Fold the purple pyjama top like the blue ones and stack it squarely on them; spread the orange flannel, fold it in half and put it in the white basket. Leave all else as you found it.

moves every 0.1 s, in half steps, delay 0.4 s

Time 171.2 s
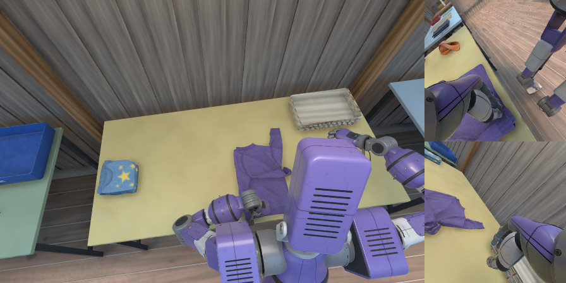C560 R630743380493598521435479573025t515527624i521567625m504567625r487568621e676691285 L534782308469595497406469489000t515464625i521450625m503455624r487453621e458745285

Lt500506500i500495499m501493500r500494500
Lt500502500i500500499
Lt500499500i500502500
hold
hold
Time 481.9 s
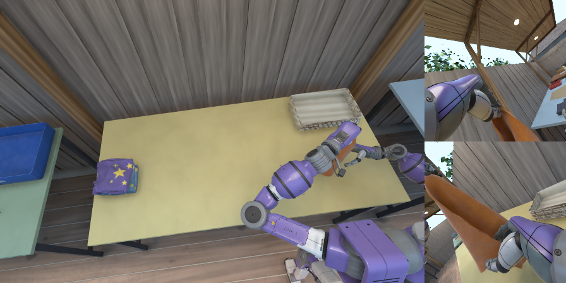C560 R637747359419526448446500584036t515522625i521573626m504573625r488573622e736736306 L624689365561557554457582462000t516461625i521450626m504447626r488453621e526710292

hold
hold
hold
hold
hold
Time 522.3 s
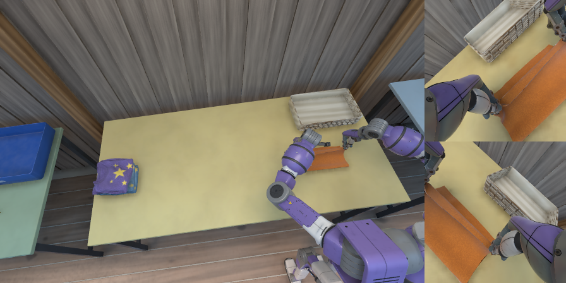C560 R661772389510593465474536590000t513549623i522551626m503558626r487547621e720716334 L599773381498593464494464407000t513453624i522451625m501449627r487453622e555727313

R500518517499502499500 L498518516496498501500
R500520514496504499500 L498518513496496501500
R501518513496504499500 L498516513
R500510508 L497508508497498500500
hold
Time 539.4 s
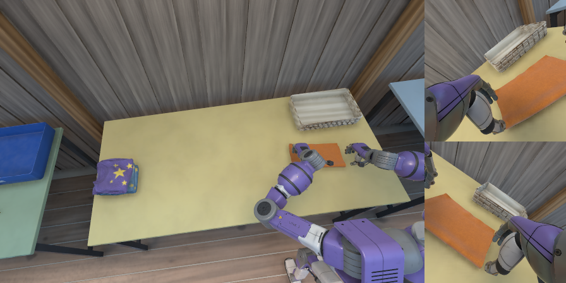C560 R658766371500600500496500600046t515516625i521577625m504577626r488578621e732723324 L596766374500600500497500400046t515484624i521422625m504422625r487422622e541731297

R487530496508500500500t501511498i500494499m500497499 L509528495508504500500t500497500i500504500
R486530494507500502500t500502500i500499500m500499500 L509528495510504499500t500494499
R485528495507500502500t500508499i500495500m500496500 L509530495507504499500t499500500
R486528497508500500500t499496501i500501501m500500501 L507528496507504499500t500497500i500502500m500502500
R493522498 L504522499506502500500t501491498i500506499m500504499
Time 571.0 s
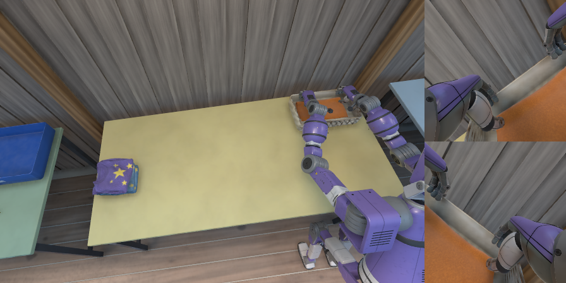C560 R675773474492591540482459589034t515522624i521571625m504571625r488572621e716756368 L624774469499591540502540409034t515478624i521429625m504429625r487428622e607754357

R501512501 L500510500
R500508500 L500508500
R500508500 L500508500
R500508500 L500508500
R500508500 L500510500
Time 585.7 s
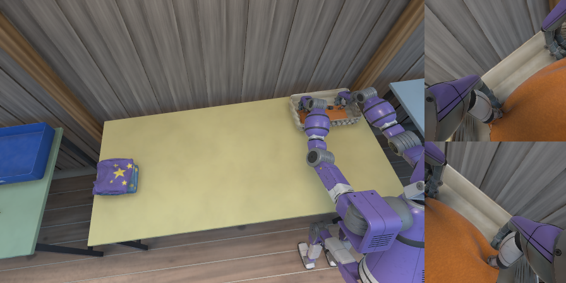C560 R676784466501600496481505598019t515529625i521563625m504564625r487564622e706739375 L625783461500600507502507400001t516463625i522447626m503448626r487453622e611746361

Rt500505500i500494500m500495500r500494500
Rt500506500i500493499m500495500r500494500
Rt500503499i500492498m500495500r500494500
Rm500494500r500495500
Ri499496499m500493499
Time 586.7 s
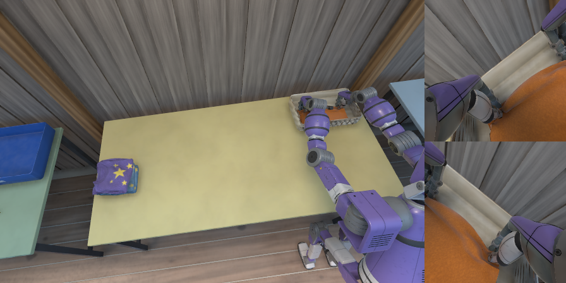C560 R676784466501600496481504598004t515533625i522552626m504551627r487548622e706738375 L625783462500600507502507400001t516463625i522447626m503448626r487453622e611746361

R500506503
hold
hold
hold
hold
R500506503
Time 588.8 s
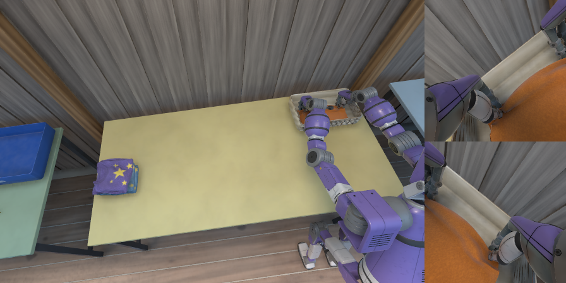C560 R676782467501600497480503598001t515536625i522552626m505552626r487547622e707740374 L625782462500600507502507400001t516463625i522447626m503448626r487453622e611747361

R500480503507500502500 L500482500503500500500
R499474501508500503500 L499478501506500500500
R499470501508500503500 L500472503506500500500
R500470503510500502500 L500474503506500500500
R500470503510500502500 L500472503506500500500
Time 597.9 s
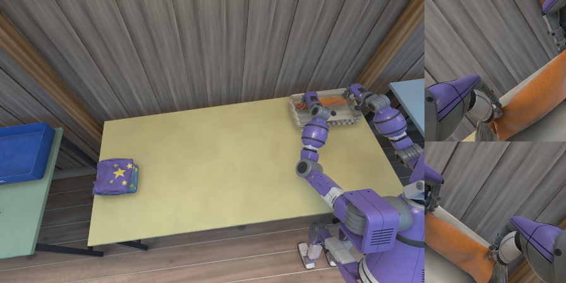C560 R676760465492592539482460590001t515537625i522552626m505553626r487547622e722756367 L624767463499589545502545411000t517461625i523446626m503448625r487453622e601758353

R503518480487500498500 L502514484490500501500
R503520483489500497500 L503514489493500501500
R500522486492500497500 L502516490493500498500
R502522487492500497500 L502516490493500498500
R502522487490500498500 L502514490494500500500
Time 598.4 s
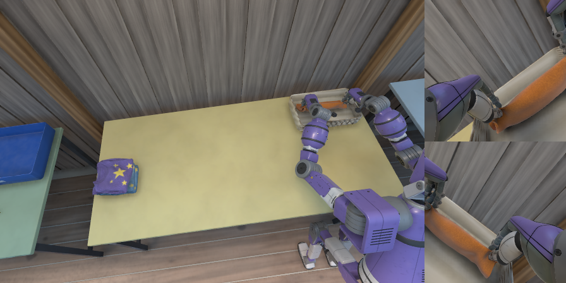C560 R676765459494595529481470594001t515537625i522552626m505553626r487547622e723757366 L625770459499593537502537407000t517462625i523446626m503449625r487453622e600759352

R502522487492500500500 L502514490494500500500
R500522489493500498500 L500516492494500500500
R502522487492500497500 L502514493494500500500
R502522487492500497500 L502514493494500500500
R502520490494500500500 L502514493494500500500
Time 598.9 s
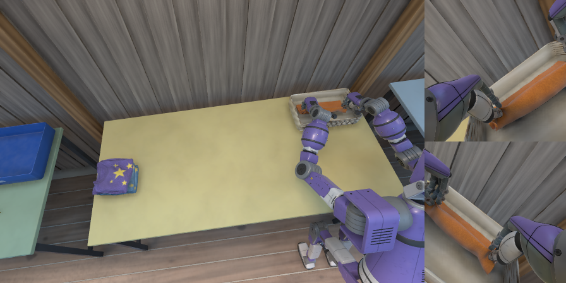C560 R677772455496598520481479596001t515537625i522552626m505553626r487547622e723759365 L625775456500595531502531405000t517462625i523446626m503449625r487453622e600760351

R500518494494500500500 L500512494
R501516496 L501512496497500500500
R500516494 L501512496496500501500
R500518494497500500500 L501512496
R500516494496500499500 L500510497497500500500
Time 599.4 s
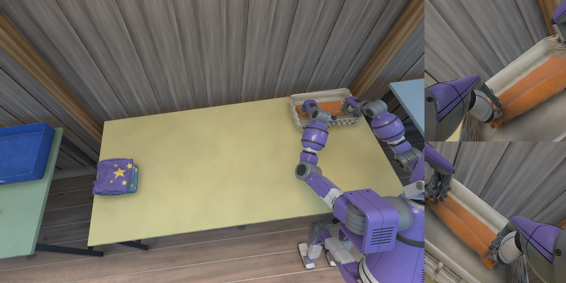C560 R677777452497599515481485597001t515537625i522552626m505553626r487547622e723761364 L625778454500596527502527404000t517462625i523446626m503449625r487453622e600761351

R500510497 L499510499
L499506499
hold
R500502500
hold
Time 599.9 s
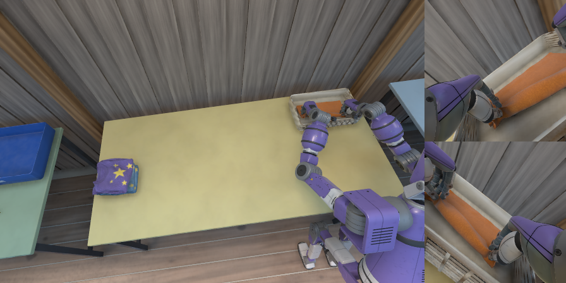C560 R677781451498599512481488597001t515537625i522552626m505552626r487547622e723762363 L626781453499597525502525403000t517462625i523446626m503449625r487453622e600762350

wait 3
Rt504532485i497481491m500491495r500502500 L500502500t502470485i497520491m502508495r500498500
R500498500t501514494i499498499m499502498r499511501 Lt500488494i498505497m501496499r500493500
Rt500492499i499513500m500511499r499524502 L500500500497500500500t498509499i499489499m501485500r500483501
R501498501t500484500i499518500m500515500r500522500 L499500499t499517501i500488499m500481501r500481500
R501498501t500482500i499519499m500515500r501515499 L499498499t499520501i500482499m501482500
R500496500t500488500m500511500 Li500488500m500490500r501492499
Rt500496500i500504499 L500496500t500504500i500494500m500497500r500493500
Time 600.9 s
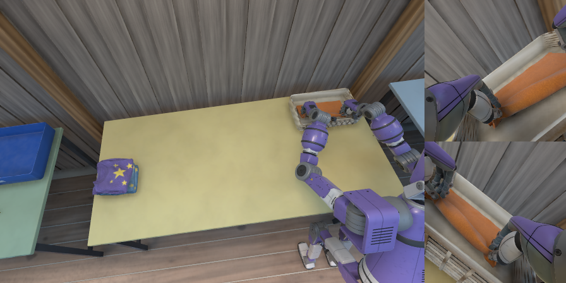C560 R677781450498599512481488597002t515537624i522554626m504555625r487553622e723762363 L626781452500597524502524403002t516462624i521445626m504446625r487449622e600762350

Rt500501500m500502500 L500496500r500495500
R500498500 L500496500t500498500i500501500m500501500
R500496500t500501500 L501496499497500500500m500501500
hold
R500498500497500500500 L500498500
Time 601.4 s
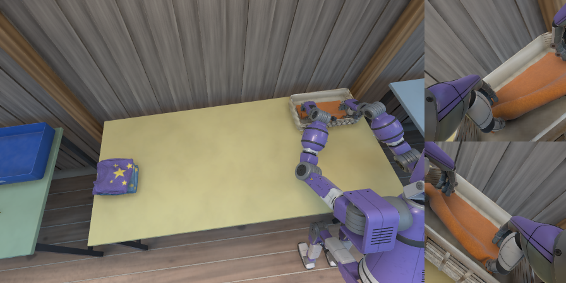C560 R678780451498599512481488597037t515520624i521573625m504572625r487573622e723762363 L625780452500597523502523403039t515480625i521427625m504427625r488430622e600761350

R500498500 L499498499
R499496499 L499496499
L500496500
R500498500 L500496500
R500498500 L501498499497500500500
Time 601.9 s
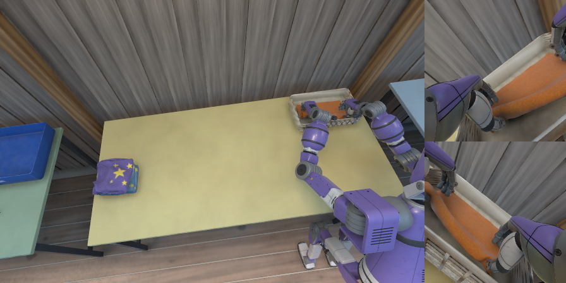C560 R678780451498599511481489597036t515522624i521572625m504572625r487573622e723761364 L626780452500598522502522402036t515479625i521428625m504428625r487428622e600761351

R500498500 L499498499
R500496500 L500496500
hold
L501498499
hold
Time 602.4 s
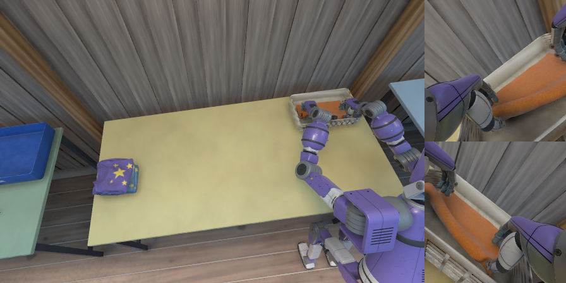C560 R677779450498599511481489597036t515522624i521572625m504572625r487573622e723761364 L626779451500598521502521402036t515479625i521428625m504428625r487428622e600760351

hold
hold
R500496500497500500500 L500498497494500500500
R500492500 L500496492492500500500
R500490503497500500500 L503496489490500498500
R500490503496500499500 L502498487489500500500
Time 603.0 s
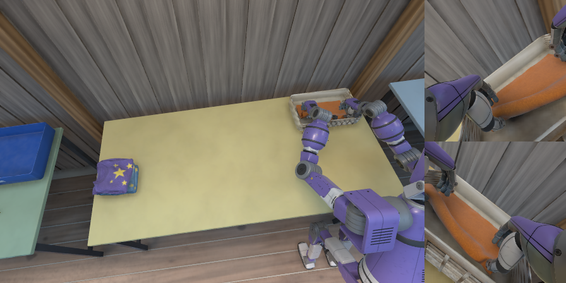C560 R677779450498599511481489597036t515522624i521572625m504572625r487573622e723761364 L626778451500598521502521402036t515479625i521428625m504428625r487428622e600760351

R500490500496500499500 L502496490489500500500
R500490500 L502496490489500500500
R499490501497500500500 L500496489489500500500
R499490501496500499500 L500494489492500500500
R499486499 L500486492494500500500
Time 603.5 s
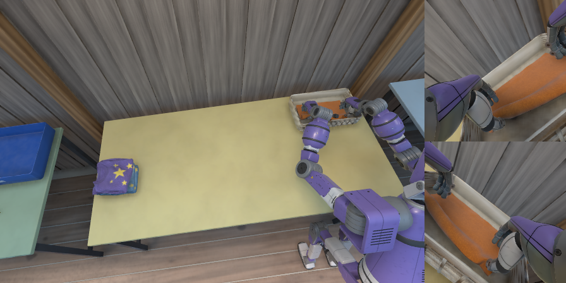C560 R678777451498600508481492598036t515522624i521572625m504572625r487573622e722759365 L626778449500599514502514401036t515479625i521428625m504428625r487428622e600759352

R500480497 L502478493
R501476499497500500500 L503472494497500500500
R501476499 L500472494
R500478497 L500474494
R500478497 L500474494
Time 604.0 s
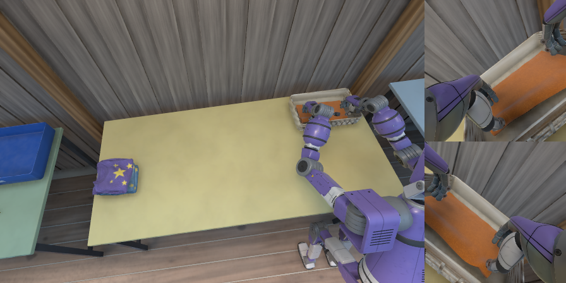C560 R677774451499600505480495598036t515522624i521572625m504572625r487573622e721757367 L626776446500600505502505400036t515479625i521428625m504428625r487428622e601756354

R500486497 L500484497497500500500
hold
hold
hold
R513484496499494499500 L490482493500506500500
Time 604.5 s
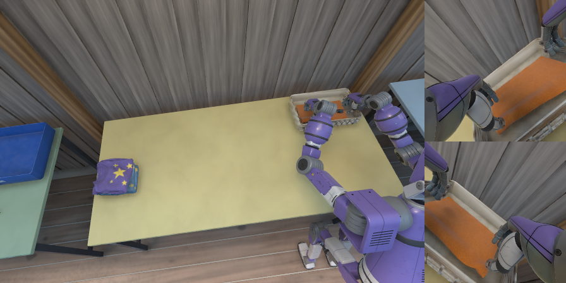C560 R678768450499600504480496598036t515522624i521572625m504572625r487573622e721754369 L626769444500600504502504400036t515479625i521428625m504428625r487428622e600754355

R524468493497488500500 L479464487500512500500e472484499
R528458492497484500500 L473458484499516501500
R530460491497484500500 L473458484497516500500
R530462491499484499500 L475460485497516500500
R530462491499486499500 L475458485497514500500
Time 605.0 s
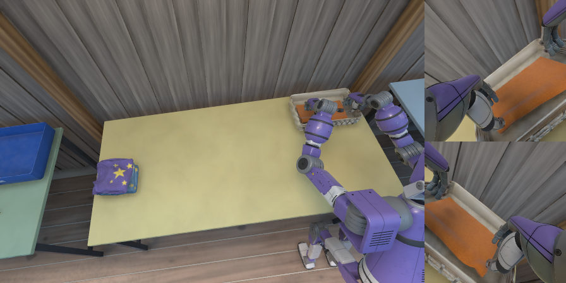C560 R678766449500600504479496598036t515522624i521572625m504572625r487573622e722753369 L626767443500600503500503400036t515479625i521428625m504428625r487428622e600753356

R527460491497486500500 L475460485497514500500
R526464492496486499500 L475464485497514500500
R516478496 L486478491
hold
hold
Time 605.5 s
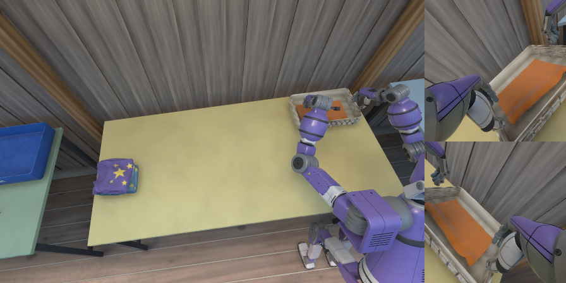C560 R687754446500600502464498593036t515522624i521572625m504572625r487573622e729747371 L618754439500600501485501401036t515479625i521428625m504428625r487428622e592746356

L499500501
R501498496 L499498496500502500500
R505490479504500501500 L499490479504502499500
R508482459507500504500 L499480459507500499500
R512476449508500506500 L500476448507500499500
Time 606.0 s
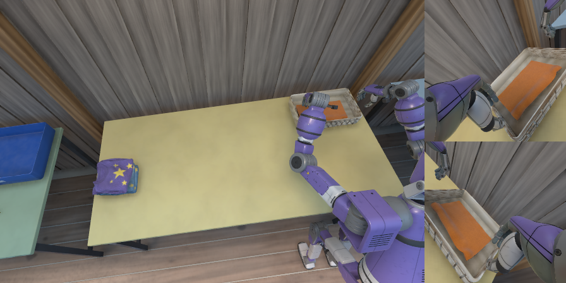C560 R690750445500600500459500591036t515522624i521572625m504572625r487573622e730745372 L615750437500600500480500402036t515479625i521428625m504428625r487428622e590744356

R511474448508498503500 L501474446509500497500
R511476451508500503500e530512485 L500476448509500497500
R509476452507500504500e529510486 L498476449507500499500
R511476451506500503500 L500476450507500499500
R511474448507500504500e530504488 L500476448509500497500
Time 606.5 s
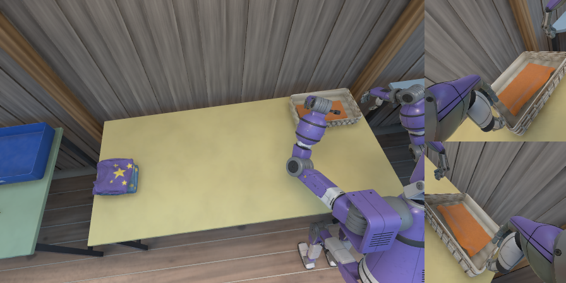C560 R692745436498600507459493591036t515522624i521572625m504572625r487573622e735750368 L615745427501600507479507402036t515479625i521428625m504428625r487428622e585749352

R509476449507500504500e541496485 L500476448509500497500e471502478
R511476451507500504500e547490485 L500476450507500499500e459490475
R511476451507500504500e547484485 L500476450507500499500e457484475
R509478455506500503500e544484485 L499478453506500497500e459484475
R506486472e527488491 L499486470503500497500e476490484
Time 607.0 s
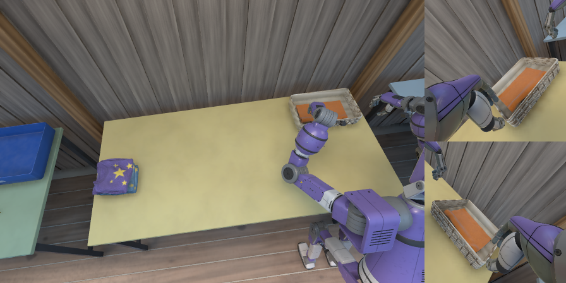C560 R694739423494599514460485590036t515522624i521572625m504572625r487573622e742752365 L615739415503599515480515403036t515479625i521428625m504428625r487428622e581753347

R502494490501498501500 Le492496494
hold
hold
hold
hold
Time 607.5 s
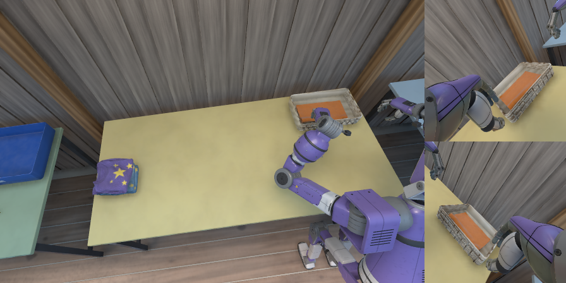C560 R696734413492598519460479589036t515522624i521572625m504572625r487573622e753749361 L615734404504598520480521404036t515479625i521428625m504428625r487428622e571750341

hold
hold
hold
hold
L501500499
hold
L500500500
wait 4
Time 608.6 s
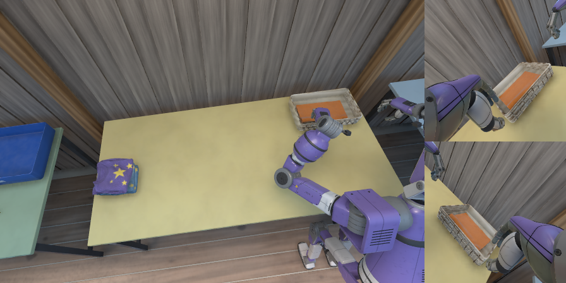C560 R696734413491598519460479589036t515522624i521572625m504572625r487573622e753749361 L615734404504598520480520404036t515479625i521428625m504428625r487428622e571749341

hold
hold
hold
hold
hold
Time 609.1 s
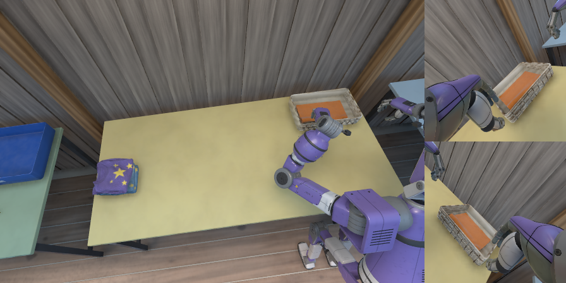C560 R696734413491598519460479589036t515522624i521572625m504572625r487573622e753749361 L615734405504598520480520404036t515479625i521428625m504428625r487428622e571749341

done
